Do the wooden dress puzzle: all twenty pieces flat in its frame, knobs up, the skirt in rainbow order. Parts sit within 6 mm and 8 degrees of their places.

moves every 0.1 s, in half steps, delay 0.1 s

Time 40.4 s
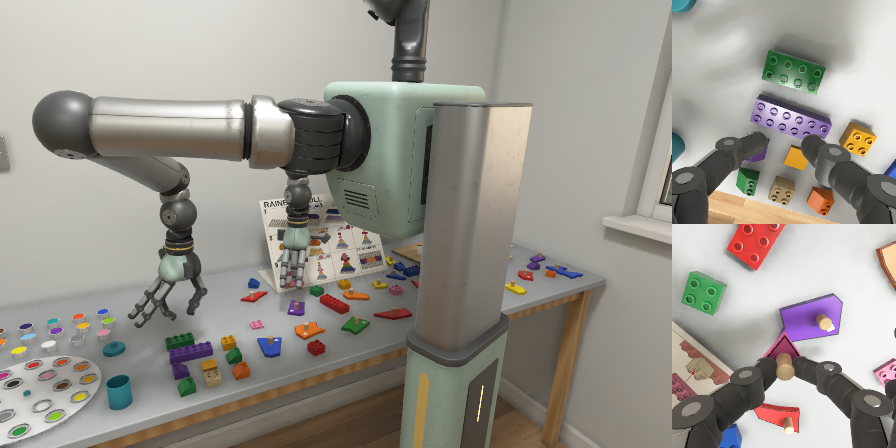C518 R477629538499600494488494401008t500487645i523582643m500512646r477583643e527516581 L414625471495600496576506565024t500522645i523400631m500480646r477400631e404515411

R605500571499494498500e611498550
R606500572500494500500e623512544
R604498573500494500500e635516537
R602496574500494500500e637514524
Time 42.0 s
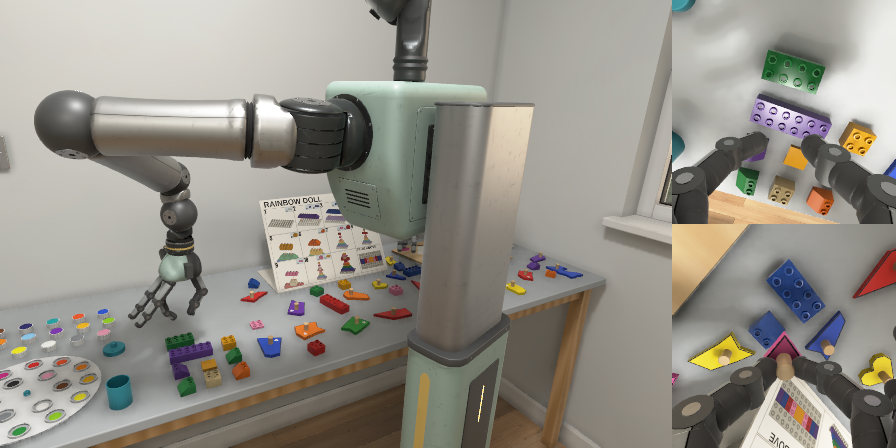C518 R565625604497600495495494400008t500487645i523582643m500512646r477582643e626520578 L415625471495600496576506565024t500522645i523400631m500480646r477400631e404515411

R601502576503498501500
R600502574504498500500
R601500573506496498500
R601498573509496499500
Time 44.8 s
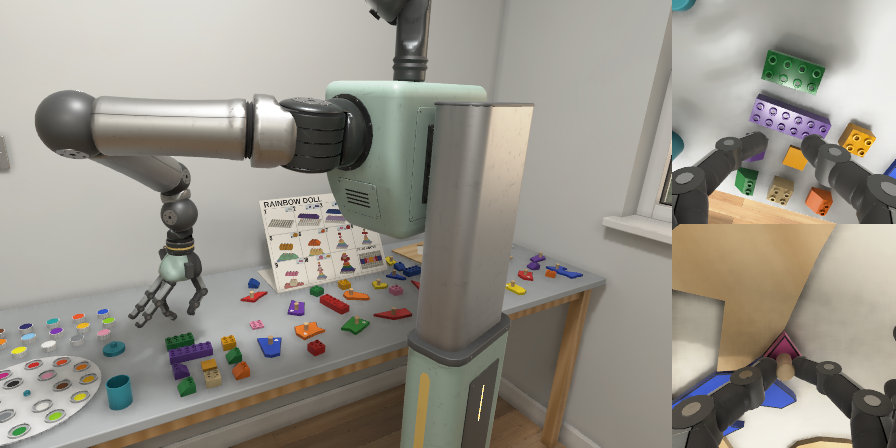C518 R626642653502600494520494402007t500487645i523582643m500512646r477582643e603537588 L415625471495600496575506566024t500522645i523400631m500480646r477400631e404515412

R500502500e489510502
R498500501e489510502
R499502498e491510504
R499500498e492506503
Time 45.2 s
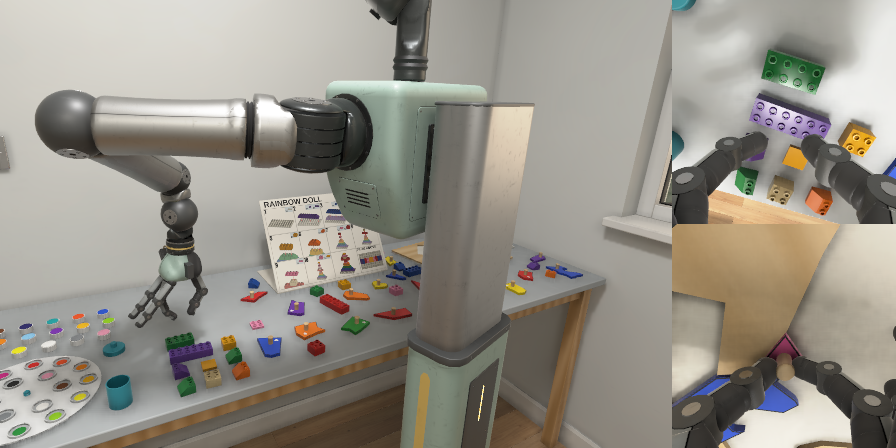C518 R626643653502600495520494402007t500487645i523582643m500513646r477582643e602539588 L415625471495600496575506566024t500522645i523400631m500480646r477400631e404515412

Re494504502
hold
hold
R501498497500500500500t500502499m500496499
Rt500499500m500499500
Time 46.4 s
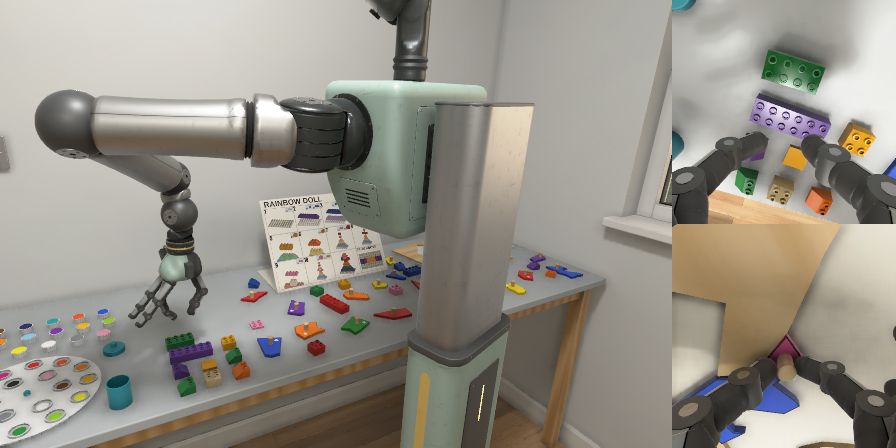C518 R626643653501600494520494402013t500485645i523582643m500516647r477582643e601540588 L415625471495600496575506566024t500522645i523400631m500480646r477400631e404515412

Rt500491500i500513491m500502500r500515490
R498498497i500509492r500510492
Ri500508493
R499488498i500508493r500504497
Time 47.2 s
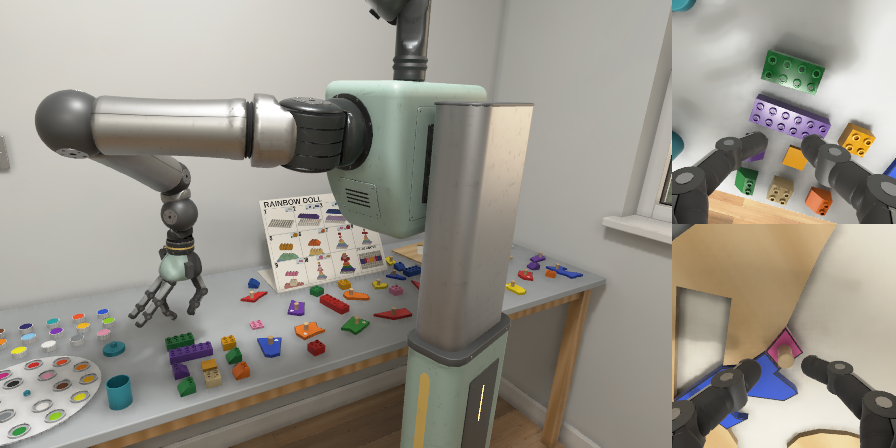C518 R626638653502600495520494402028t500474645i523600632m500520647r477601630e605534588 L415625471495600496575506566024t500522645i523400631m500480646r477400631e404515412

R446470449498504501500i500504496r500502498e572460468
R425486434500504500500e576478463
R413492423500504500500e565482461
R403496415500506500500
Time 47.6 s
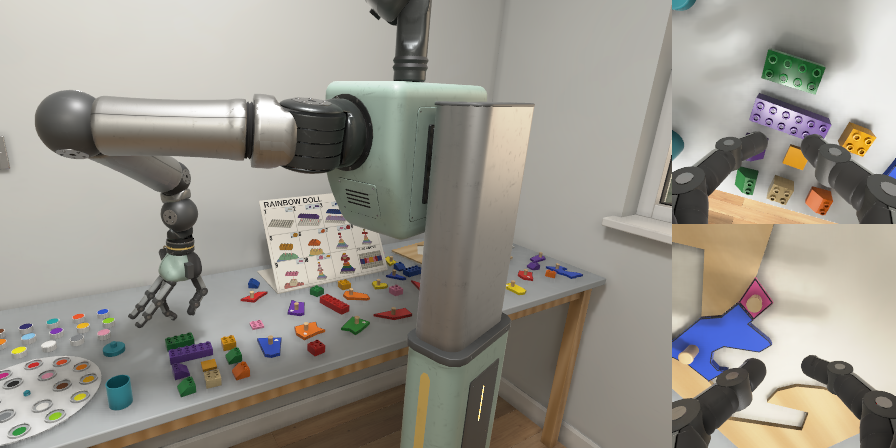C518 R616631644501600495517494402025t500478645i523600632m500520647r477601631e620524582 L415625471495600496575506566024t500522645i523400631m500480646r477400631e404515411

R399498413498508501500
R401500412498508501500
R402500411498510501500
R405500411498510501500
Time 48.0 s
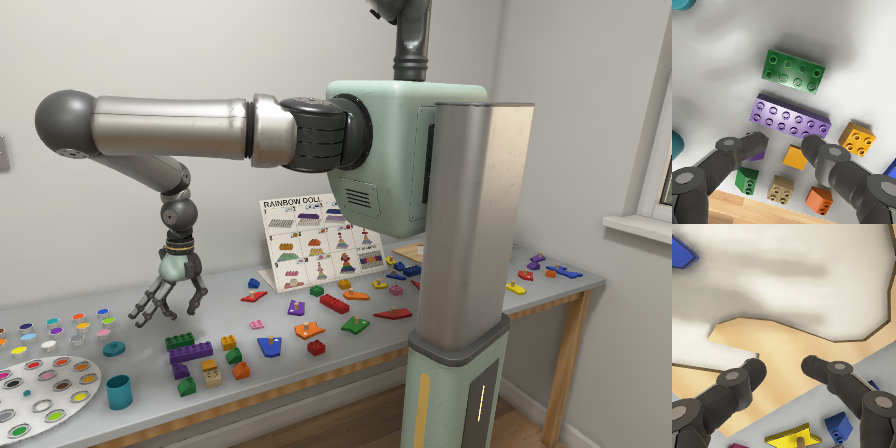C518 R594630626502600495512494401025t500478645i523600632m500520647r477601631e629522576 L415625471495600496575506566024t500522645i523400631m500480646r477400631e404515412

R403500412498510501500r500503497
R404500414498510501500
R404500414498512501500
R403500412498512501500
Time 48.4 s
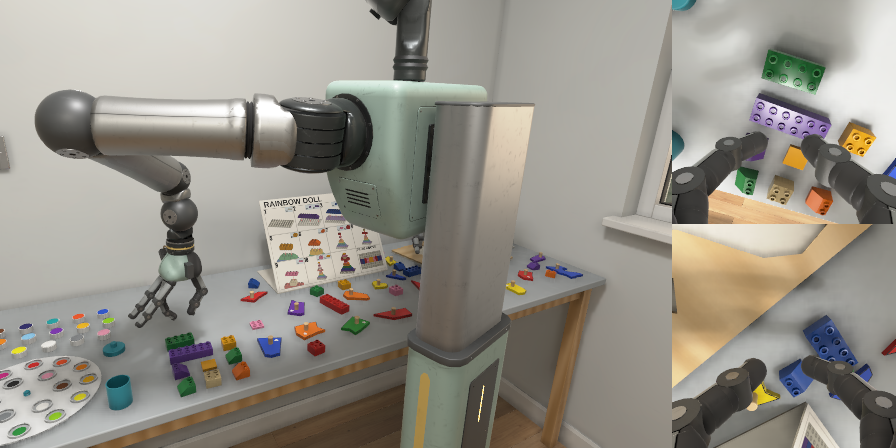C518 R574631608501600494504494400025t500478645i523600632m500520647r477601631e627523577 L415625471495600496575506566024t500522645i523400631m500480646r477400631e404515412

R405500416498512501500e449504535
R404500414500512500500
R404498417500512500500
R405500411498512501500
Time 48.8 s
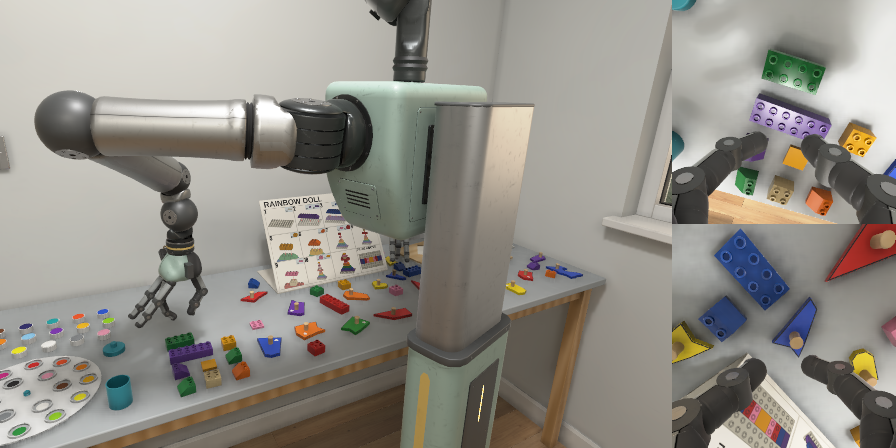C518 R552631590500600494495494400025t500478645i523600632m500520647r477601631e616524584 L415625471495600496575506566024t500522645i523400631m500480646r477400631e404515412

R405500416498512501500e407514536
R408500416500512500500e390514532
R405500416500512500500e381518526
R407500417500510500500e378522517
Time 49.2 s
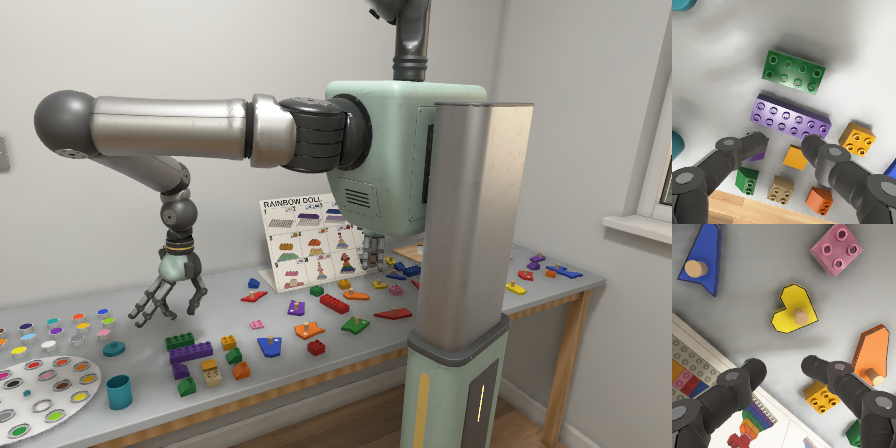C518 R531632571500600494486494401025t500478645i523600632m500520647r477601631e595528592 L415625471495600496575506566024t500522645i523400631m500480646r477400631e404515412

R407500417498510501500e376522506
R405500416499510503500e371522495
R405500416501510502500
R407500417500510500500
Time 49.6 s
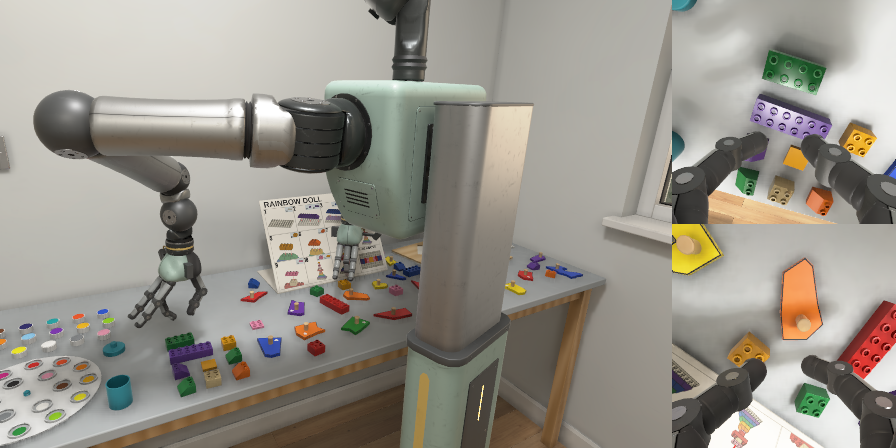C518 R510632553499600494479494402025t500478645i523600632m500520647r477601631e568532594 L414625471495600496575506566024t500522645i523400631m500480646r477400631e404515412

R407502417500510500500e369504466
R407504417500508500500e369494456
R408506419500506500500e383504447
R418512427498506501500e405516445
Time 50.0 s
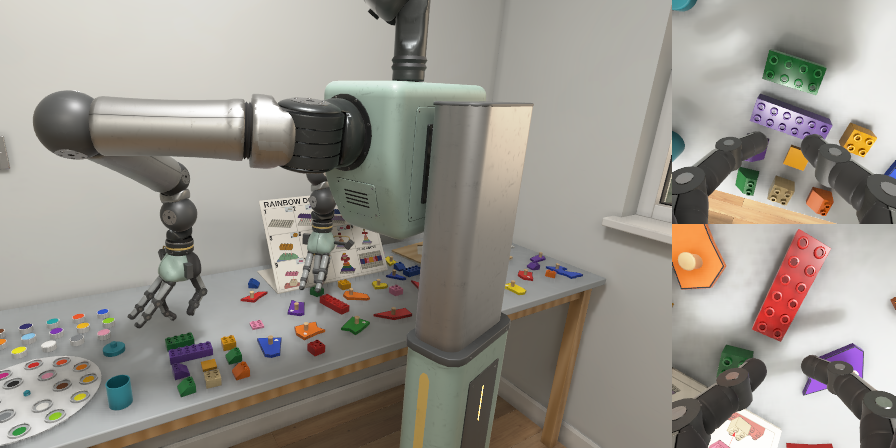C518 R489633535499600494472494404025t500478645i523600632m500520647r477601631e539534586 L414625470495600496575506566024t500522645i523400631m500480646r477400631e404515412

R442518447499504503500
R468520468
R487514487
R498508497
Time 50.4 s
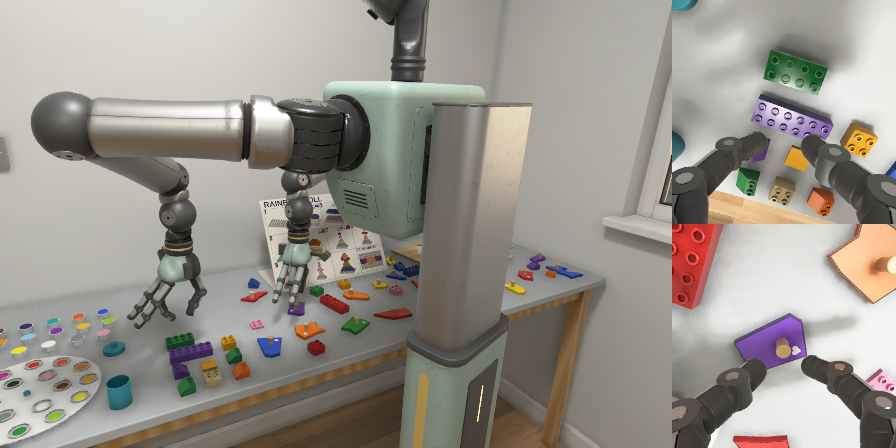C518 R475636523499600494469494405025t500478645i523600632m500520647r477601631e524538576 L414625470495600496575506566024t500522645i523400631m500480646r477400631e404515411

hold
R503500501
hold
hold
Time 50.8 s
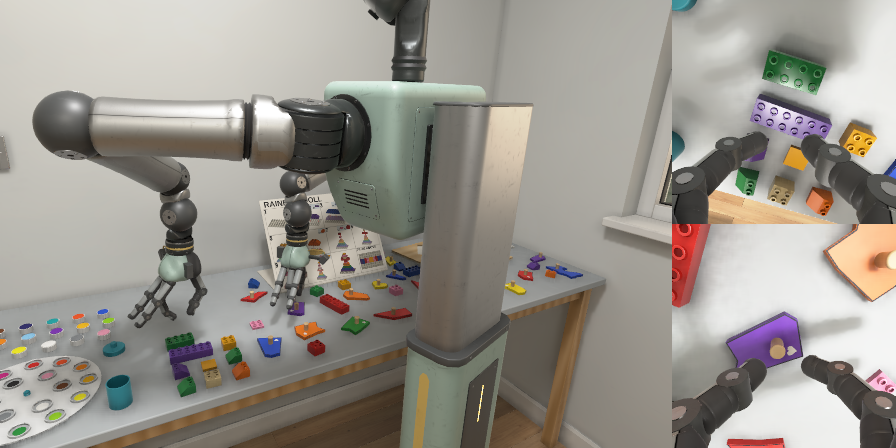C518 R475638522498600494469493405025t500478645i523600632m500520647r477601631e523539576 L414625470495600496575506566024t500522645i523400631m500480646r477400631e404515412

R503504501
R504510502
R506516501
R506518501
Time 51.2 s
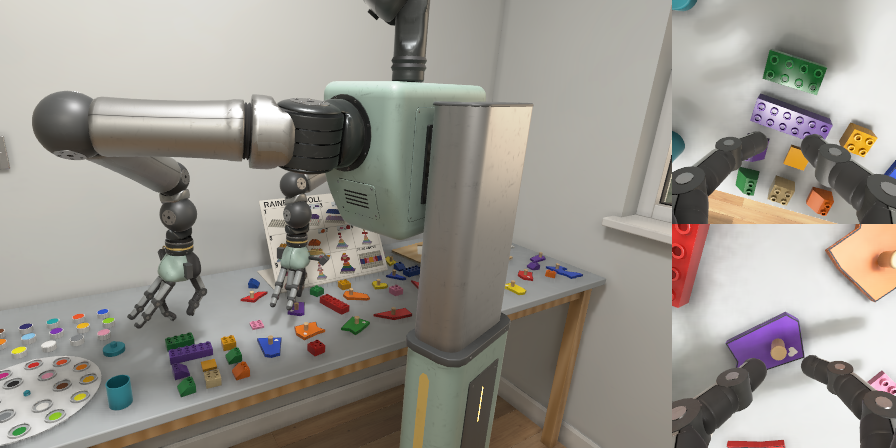C518 R475639523498600494469493405025t500478645i523600632m500520647r477601631e524539576 L414625470495600496575506566024t500522645i523400631m500480646r477400631e404515411

R503520501
R503520501
R503518501
R503512501
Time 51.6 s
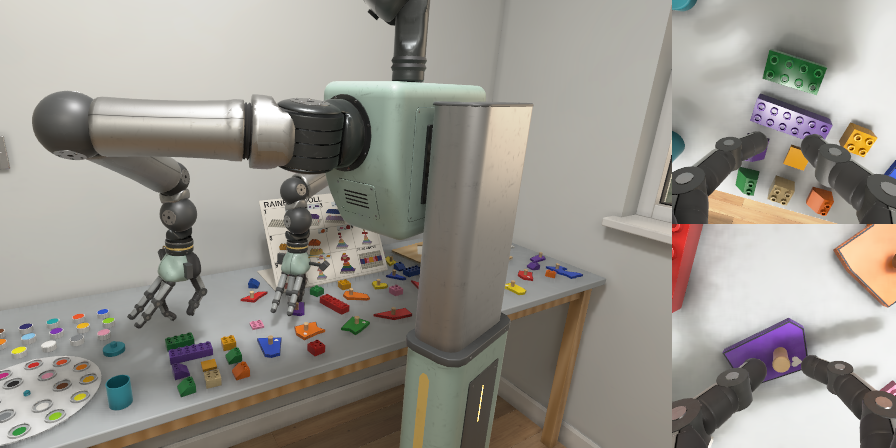C518 R475643523498600494469493405025t500478645i523600632m500520647r477601631e524542575 L414625470495600496575506566024t500522645i523400631m500480646r477400631e404515411

hold
R502500499
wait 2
Rt500501500i500503497m500498500r500502498
Rt500505500m500494500
hold
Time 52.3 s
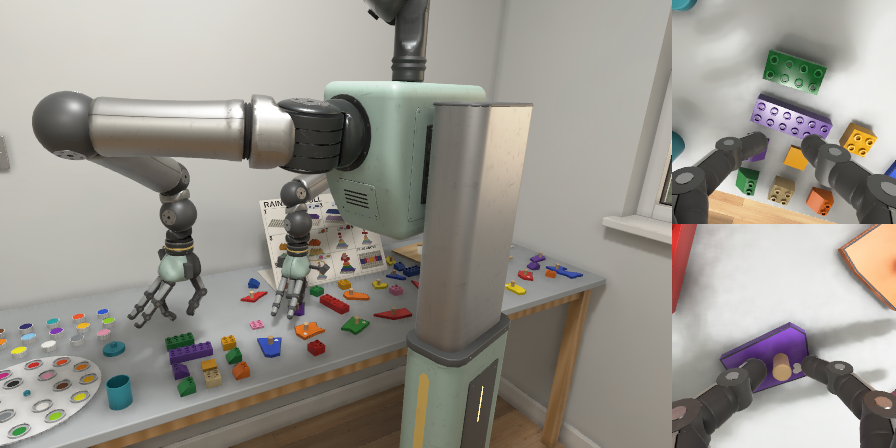C518 R475645523498600494469493405024t500478645i523600632m500520647r477601631e524543575 L414625470495600496575506566024t500522645i523400631m500480646r477400631e404515411

Rt500505500m500494500
Rt500505500m500494500
Rt500505500m500494500
Rt500505500m500494500
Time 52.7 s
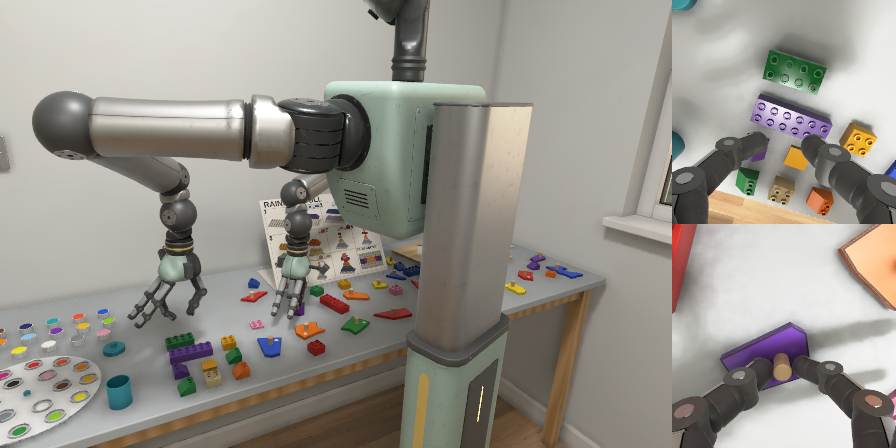C518 R475645523498600494469493405012t500483645i523599632m500513647r477600632e524543575 L414625470495600496575506566024t500522645i523400631m500480646r477400631e404515411

Rt500501499i500503497m500496498
Rt500504498i500501499m500491496r500500499
Ri500498502r500497503
R503496501t500506498i500496503m500491496r500495504 L506498501
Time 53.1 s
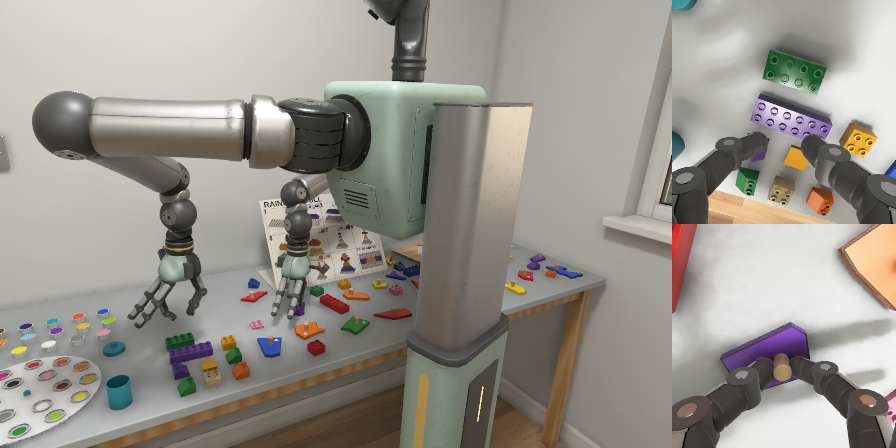C518 R475645523498600494469493405008t500485645i523598633m500511647r477598633e524543575 L414625470495600496575506566024t500522645i523400631m500480646r477400631e404515411

R503478501i500496503r500496503 L520500506500498500500
R503458501i500496503r500496503 L542502513500494500500
R508442505i500495503r500496503 L571506526498486501500
R521434510e505482508 L596510536498480501500e493510585
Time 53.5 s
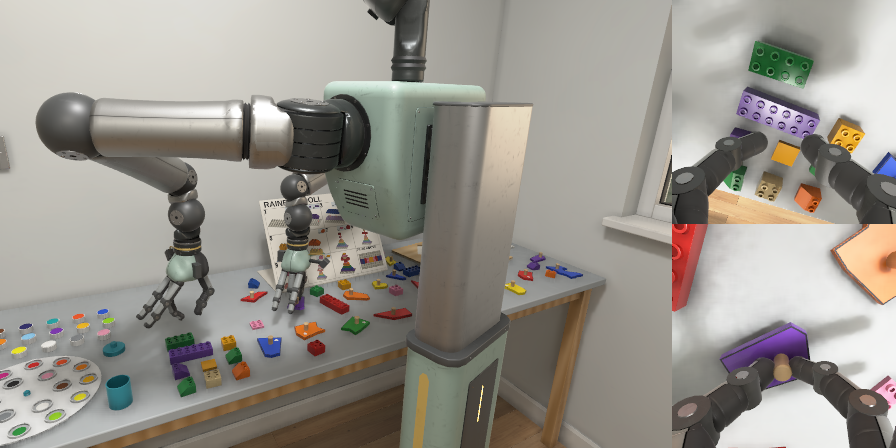C518 R475639523498600494469493405008t500485645i523593637m500510647r477593637e524541576 L420626472495600496573506568024t500522645i523400631m500480646r477400631e404516414

R550450530500496500500e539464535 L611510543500474500500e498514601
R579474549500492500500i500495503e567462549 L614510544500468500500e505522608
R599488562500488500500e594474554 L618510543500466500500e515528616
R607496562499486498500i500495503e608486550 L617512541500464500500e523534618
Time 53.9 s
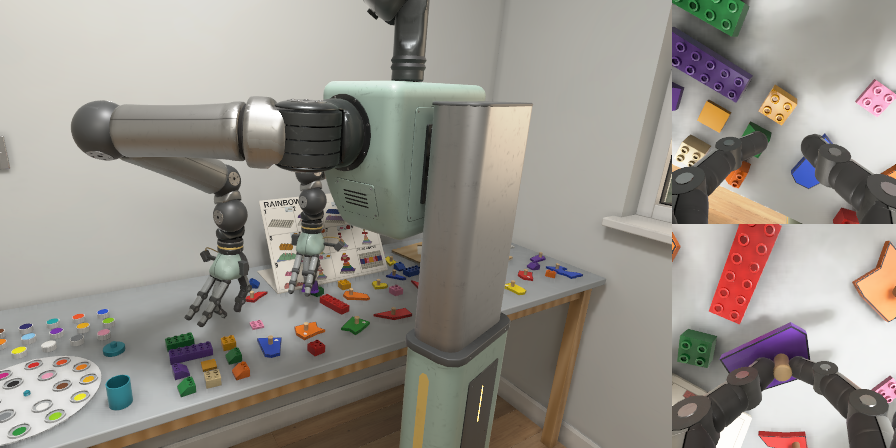C518 R487630531498600494473494404007t500485645i523588640m500510647r477591639e533533583 L443628481496600494557507582024t500522645i523400631m500480646r477400631e404519435

R609496563500484500500e618486543 L615512543500464500500e536536619
R608498564500484500500e624486534 L612514542501466502500e546538616
R608498564500484500500e630482526 L611516540500468500500e560526619
R607500562499482498500 L605518537500474500500e565514613
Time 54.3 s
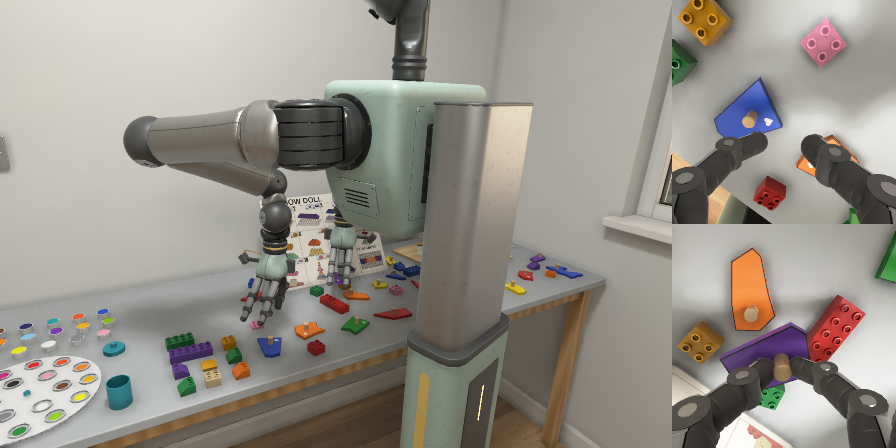C518 R510630545499600494485494401007t500485645i523584642m500510647r477591639e559530593 L469631491497600494535507594024t500522645i523400631m500480646r477400631e411526461

R605500563500480500500 L578520529500482500500e554514580
R605498563500480500500 L549520516502490499500
R604498562502480499500 L522518505502494499500
R601498561502478499500 L506512498
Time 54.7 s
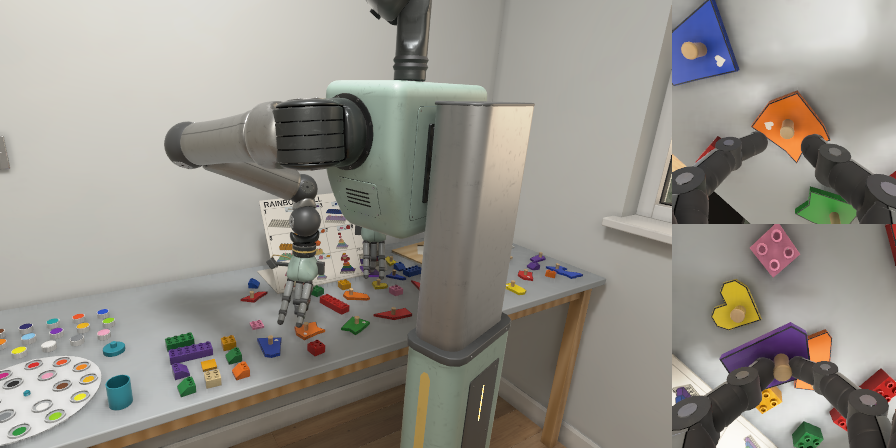C518 R534630560500600493499493400007t500485645i523584642m500510647r477591639e590526593 L484636496498600494523507597024t500522645i523400631m500480646r477400631e423530479

R605498563502476499500
R605498563500476500500
R605498563500478500500
R604500566502478499500
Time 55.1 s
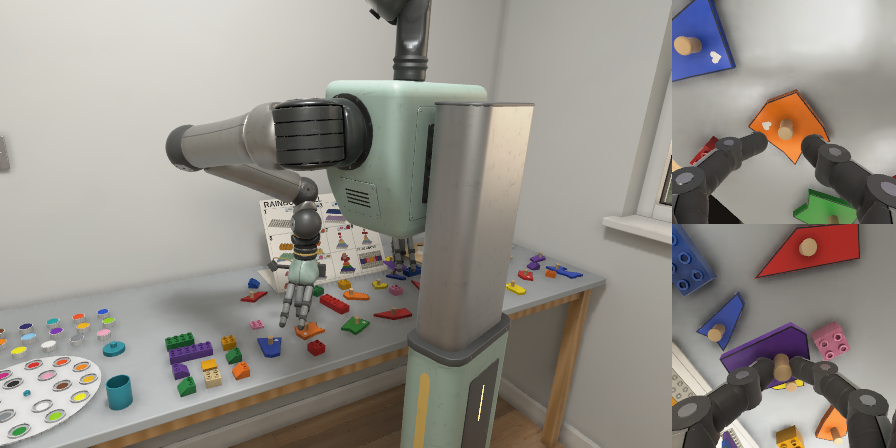C518 R557630574501600493516493402007t500485645i523584642m500510647r477591639e618523583 L484637496498600494523506597024t500522645i523400631m500480646r477400631e423532480

R602500563502476499500
R602498563500476500500
R603498564500476500500e551498446
R603498564502476499500e542502454
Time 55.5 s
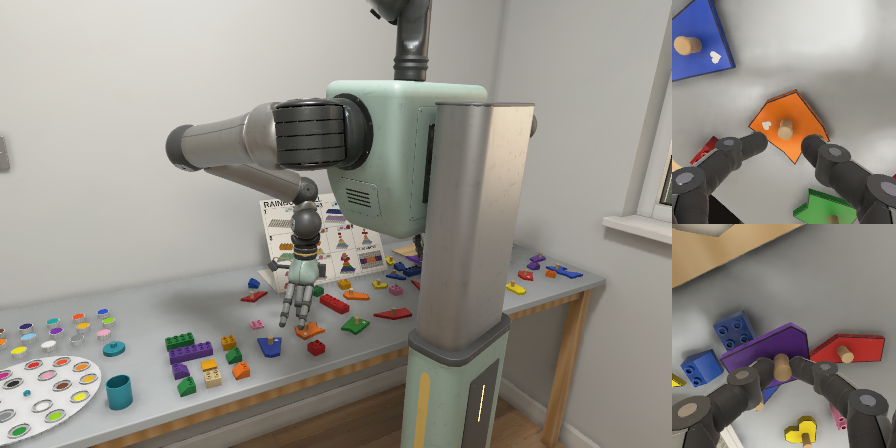C518 R580630589502600493533493406007t500485645i523584642m500510647r477591639e635521570 L484637496498600494523506597024t500522645i523400631m500480646r477400631e423532479

R603498564502478499500
R607498562502478499500
R606498565502478499500
R606498565500478500500
